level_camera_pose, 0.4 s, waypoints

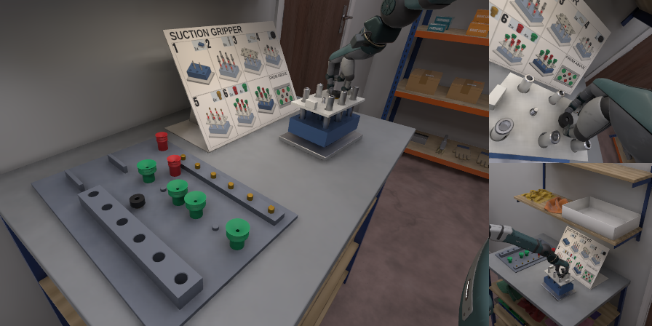R 254 231 733, 0 100 0, -38 0 92, 8, tips 3 30 123, 17 62 125, 7 44 70. Base. Camera 365, 3 54 84, 100 -5 0
R563558433500600500462500592008t500500500i500500500m500500500 B500500500

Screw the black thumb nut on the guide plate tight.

R564558433500600500462500593017t511493501i498506500m500500499
